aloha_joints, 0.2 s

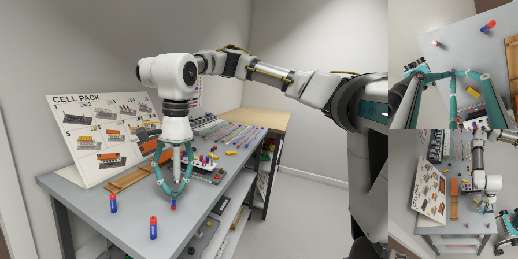R joints 115 19 -105 101 -75 79 -45, 455 52 49, 0 0 -100, 55 -84 0, 9, tips 0 -10 199, 10 6 199, -10 6 199. Torso joints 257. Base. Camera 278 393 325, 35 -90 -27, -93 -37 5
[2.010, 0.325, -1.827, 1.760, -1.306, 1.376, -0.781, 0.05, 0.000, -0.010, 0.199, 0.010, 0.006, 0.199, -0.010, 0.006, 0.199, 0.257, 0.000, 0.000, 0.000]

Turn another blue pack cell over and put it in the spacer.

[2.010, 0.326, -1.827, 1.760, -1.306, 1.376, -0.781, 0.00, 0.000, 0.002, 0.194, -0.007, -0.004, 0.192, 0.008, -0.005, 0.192, 0.257, 0.000, 0.000, 0.000]
